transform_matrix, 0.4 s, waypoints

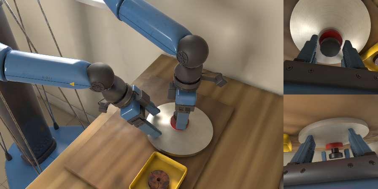R 521 26 43, 57 31 -76, -48 88 0, 75. L 587 63 66, 0 0 -100, 38 -93 0, 58. Base. Camera 726 -430 627, -35 64 -69, 88 48 0
right matrix: -0.668 -0.481 0.568 0.521 -0.365 0.877 0.313 0.026 -0.648 0.002 -0.761 0.043; gripper: 0.075
left matrix: 0.926 0.378 -0.002 0.587 0.378 -0.926 -0.003 0.063 -0.003 0.002 -1.000 0.066; gripper: 0.058
base: 0.000 0.000 0.000

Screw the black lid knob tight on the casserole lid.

right matrix: -0.704 -0.481 0.522 0.508 -0.384 0.877 0.289 0.020 -0.597 0.003 -0.802 0.078
left matrix: 0.908 0.412 0.079 0.574 0.415 -0.909 -0.025 0.077 0.062 0.055 -0.997 0.115; gripper: 0.070
